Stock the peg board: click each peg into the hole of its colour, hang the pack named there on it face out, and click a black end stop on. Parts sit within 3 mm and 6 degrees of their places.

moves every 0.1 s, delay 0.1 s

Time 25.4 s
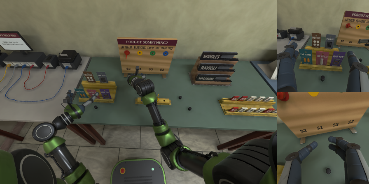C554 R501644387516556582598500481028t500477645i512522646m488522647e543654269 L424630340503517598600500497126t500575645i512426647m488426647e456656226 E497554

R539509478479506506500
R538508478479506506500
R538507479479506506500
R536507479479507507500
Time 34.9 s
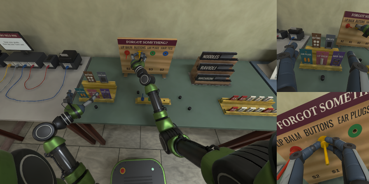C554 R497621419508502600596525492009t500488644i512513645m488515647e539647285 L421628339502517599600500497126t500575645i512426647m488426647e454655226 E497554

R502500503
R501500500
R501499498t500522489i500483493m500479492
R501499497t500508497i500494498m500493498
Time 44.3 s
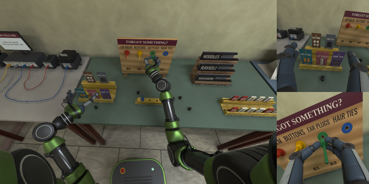C554 R523623408509502600596526490010t500486644i512512646m488513646e550654271 L424630340503517598600500497126t500575645i512426647m488426647e456656226 E497554

R501499507500501500500
R501500509
R500499510
R500499510
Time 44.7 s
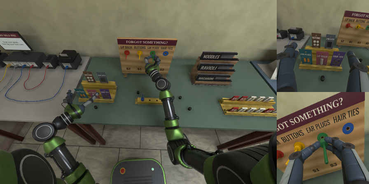C554 R523623411510502599596526490010t500486644i512512646m488513646e550654273 L424630340503517598600500497126t500575645i512426647m488426647e456656226 E497554

R501499509
R501499507
R501499506
R500499504
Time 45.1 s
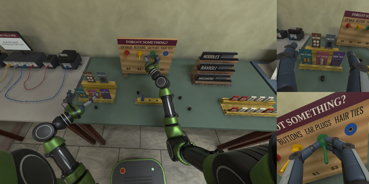C554 R523623414510502599596526490010t500486644i512512646m488513646e549652276 L424630340503517598600500497126t500575645i512426647m488426647e456656226 E497554

R500500504
hold
hold
hold
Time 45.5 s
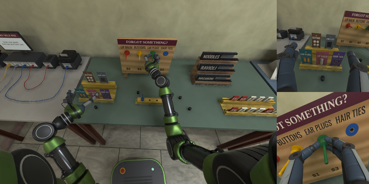C554 R523623416510502599596526490010t500486644i512512646m488513646e549652277 L424630340503517598600500497126t500575645i512426647m488426647e456656226 E497554

hold
R501499503
R501499507
R501499510
R501499512
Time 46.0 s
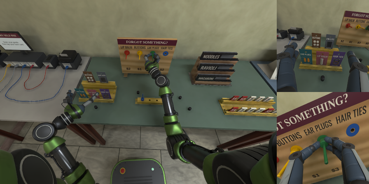C554 R523623417510502599596526490009t500486644i512512646m488513646e549652278 L424630340503517598600500497126t500575645i512426647m488426647e456656226 E497554

R501500512
R501500512
Rt500528484i500476488m500476488
hold
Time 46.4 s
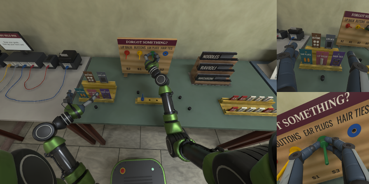C554 R520621418509502600596526490009t500487643i512512646m488514646e546649280 L421628339502517599600500497126t500575645i512426647m488426647e454655226 E497554

hold
hold
R502499506
R501499503
R501500500
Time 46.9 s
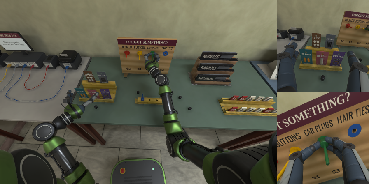C554 R520621419510502600596526490009t500487643i512513646m488514646e546649281 L421629339502517599600500497126t500575645i512426647m488426647e454655226 E497554

R501500498t500521490i500481492m500481492
R501500497t500507497i500493498m500493498
Rt500499500i500501500m500501500
Rt500499500i500502500m500502500
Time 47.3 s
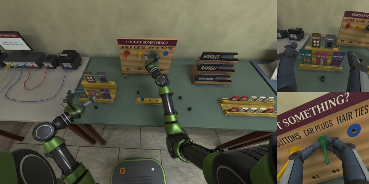C554 R523623417510502599596526489011t500486644i512514647m488515646e549651279 L424631340503517598600500497126t500575645i512426647m488426647e456656226 E497554

R500499498t500498500i500503500m500503500
Rt500497500i500504500m500504500
Rt500497499
R500499496
R500500493t500498501i500504500m500502500
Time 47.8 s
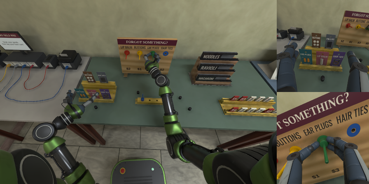C554 R523623417510502599596526490019t500482644i512518647m488519646e549652278 L424630340503517598600500497126t500575645i512426647m488426647e456656226 E497554

R500503488498500500500t500497502m500502500
R500506484494500500500t500497502
R499510479489499500500t500497501
R498514476485499499500m500501500
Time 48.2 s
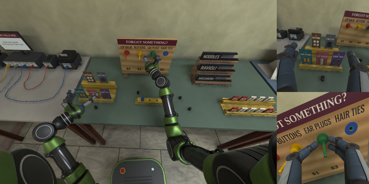C554 R523624414510504599596525489025t500479645i512521647m488521646e549653276 L424630339503517598600500497126t500575645i512426647m488426647e456656226 E497554

R497517474482499499500
R496518473480500499500
R496516472478500499500
R495514471478500499500
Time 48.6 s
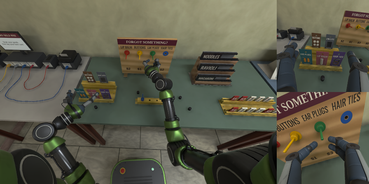C554 R522630406509523597597522486028t500477645i512522647m488522646e550654271 L424630340503517598600500497126t500575645i512426647m488426647e456656226 E497554

R493511471478499500500
R492510470478499500500
R492509470478499500500
R492508469478500500500
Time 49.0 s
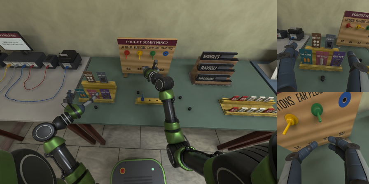C554 R520635396509548587597517481028t500477645i512522647m488522646e549654270 L424630340503517598600500497126t500575645i512426647m488426647e456656226 E497554

R491508470477500501500
R490508470477500501500
R490508470478500501500
R490509470478500501500
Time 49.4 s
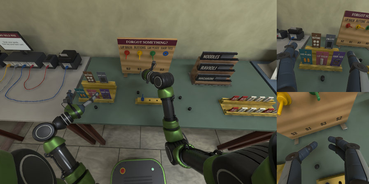C554 R517639385508569572597512478028t500477645i512522647m488522646e547653274 L424630340503517598600500497126t500575645i512426647m488426647e456656226 E497554

R490510470478500502500
R489510471477500502500
R490512471477501502500
R490513472478501503500
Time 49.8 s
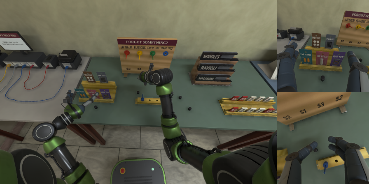C554 R513643374507586551597507475028t500477645i512522647m488522646e545652277 L424630340503517598600500497126t500575645i512426647m488426647e456656226 E497554

R490516473478501503500
R490518474478501503500
R490520476478501504500
R491522478479502504500
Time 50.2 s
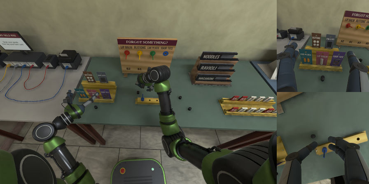C554 R510649364504596527596503473028t500477645i512522647m488522646e544650281 L424630340503517598600500497126t500575645i512426647m488426647e456656226 E497554

R493524481482502504500
R495526485486501503500
R497525490491501502500
R499523494495500501500
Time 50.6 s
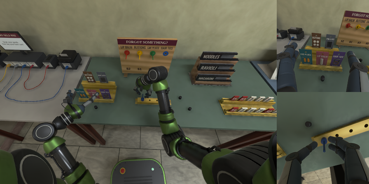C554 R507657357501600505596501471028t500477645i512522647m488522646e544650281 L424630340503517598600500497126t500575645i512426647m488426647e456656226 E497554

R500516497
R500511499499500500500
hold
hold
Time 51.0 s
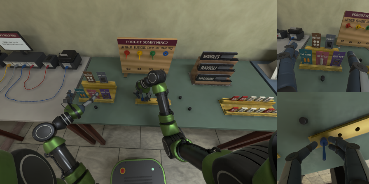C554 R506664356500600500596500470028t500477645i512522647m488522646e545651279 L424630340503517598600500497126t500575645i512426647m488426647e456656226 E497554

R500500499
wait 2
R501500499t500504500i500495500m500495500
R501501499
Rt500504500i500495500
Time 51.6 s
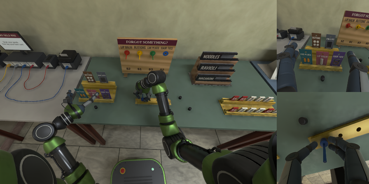C554 R506665356500600500595500470028t500477645i512522647m488522646e545651279 L424630340503517598600500497126t500575645i512426647m488426647e456656226 E497554

Rt500504500i500495500m500495500
R500500500t500504500i500495500m500495500
Rt500504500i500495500m500495500
Rt500499500i500498500m500501500
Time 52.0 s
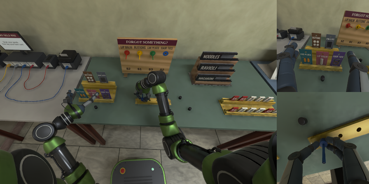C554 R506665356500600500595500470016t500483645i512515647m488516647e545651278 L424630340503517598600500497126t500575645i512426647m488426647e456656226 E497554

R500499499t500511495i500491496m500491496
R500497499t500522489i500482492m500482492
R500494499t500526486i500479490m500479490
R501487499501500500500t500520491i500483493m500483493
